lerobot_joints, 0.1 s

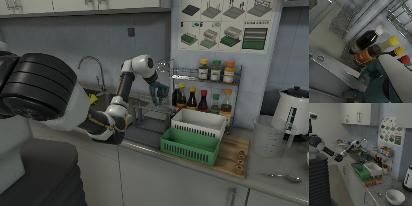R joints 43 -1 85 -20 -97 16, 592 -278 1016, -9 -7 -99, 90 -43 -5, 6, tips 15 32 124, 15 62 125, 7 45 63, -10 42 56, -22 42 51. Torso joints 379. Base. Camera -266 -457 1376, 90 21 -38, 22 -98 -1
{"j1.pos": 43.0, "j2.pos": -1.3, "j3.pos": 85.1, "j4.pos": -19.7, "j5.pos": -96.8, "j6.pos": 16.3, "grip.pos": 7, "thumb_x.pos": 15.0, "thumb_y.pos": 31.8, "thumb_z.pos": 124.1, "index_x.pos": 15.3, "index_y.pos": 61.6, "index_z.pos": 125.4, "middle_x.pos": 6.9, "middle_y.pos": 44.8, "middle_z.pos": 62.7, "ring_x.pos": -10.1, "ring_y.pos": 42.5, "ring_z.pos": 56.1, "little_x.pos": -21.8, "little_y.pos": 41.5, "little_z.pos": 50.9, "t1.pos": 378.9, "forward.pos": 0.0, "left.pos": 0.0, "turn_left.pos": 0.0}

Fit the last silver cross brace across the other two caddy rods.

{"j1.pos": 40.5, "j2.pos": -5.5, "j3.pos": 86.2, "j4.pos": -19.5, "j5.pos": -91.2, "j6.pos": 10.0, "grip.pos": 0, "thumb_x.pos": 15.8, "thumb_y.pos": 44.9, "thumb_z.pos": 120.3, "index_x.pos": 17.2, "index_y.pos": 48.6, "index_z.pos": 121.3, "middle_x.pos": 6.9, "middle_y.pos": 44.3, "middle_z.pos": 63.4, "ring_x.pos": -10.6, "ring_y.pos": 42.0, "ring_z.pos": 56.5, "little_x.pos": -21.1, "little_y.pos": 40.8, "little_z.pos": 51.6, "t1.pos": 378.9, "forward.pos": 0.0, "left.pos": 0.1, "turn_left.pos": 0.0}
